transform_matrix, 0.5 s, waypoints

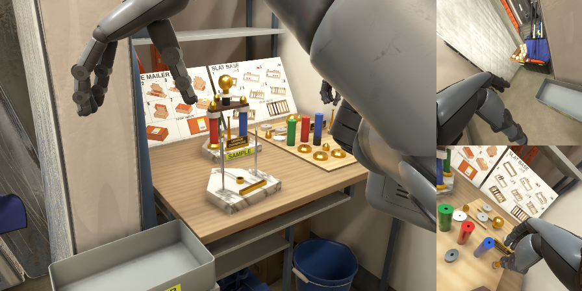R 571 -544 158, -1 0 -100, 98 -18 -1, 23, tips 17 26 123, 25 65 125, 6 67 124, -14 67 121. L 291 441 409, 0 -1 -100, -64 -77 1, 96, tips 17 13 122, 29 -106 123, 6 -107 125, -18 -107 121. Base. Camera -77 650 509, 68 -62 -38, -68 -73 -3
right matrix: 0.176 0.984 -0.010 0.571 0.984 -0.176 0.004 -0.544 0.002 -0.011 -1.000 0.158; gripper: 0.023; thumb: 0.017 0.026 0.123; index: 0.025 0.065 0.125; middle: 0.006 0.067 0.124; ring: -0.014 0.067 0.121
left matrix: 0.769 -0.639 0.005 0.291 -0.639 -0.769 -0.010 0.441 0.010 0.005 -1.000 0.409; gripper: 0.096; thumb: 0.017 0.013 0.122; index: 0.029 -0.106 0.123; middle: 0.006 -0.107 0.125; ring: -0.018 -0.107 0.121
base: 0.000 0.000 0.000

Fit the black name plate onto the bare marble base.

right matrix: 0.224 0.975 0.004 0.638 0.975 -0.224 -0.003 -0.574 -0.002 0.005 -1.000 0.132; gripper: 0.016; thumb: 0.017 0.030 0.123; index: 0.025 0.064 0.124; middle: 0.006 0.065 0.123; ring: -0.015 0.066 0.121
left matrix: 0.769 -0.639 0.004 0.291 -0.639 -0.769 -0.011 0.441 0.010 0.006 -1.000 0.408
